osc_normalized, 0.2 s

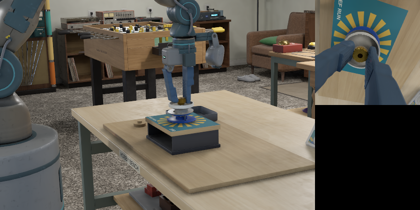R 543 -11 144, 0 1 -100, 100 -1 0, 25. Camera -70 -1352 460, 36 91 -22, 93 -37 -4

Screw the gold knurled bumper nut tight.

[-0.007, -0.032, -0.001, -0.008, 0.000, -0.698, 1.00]
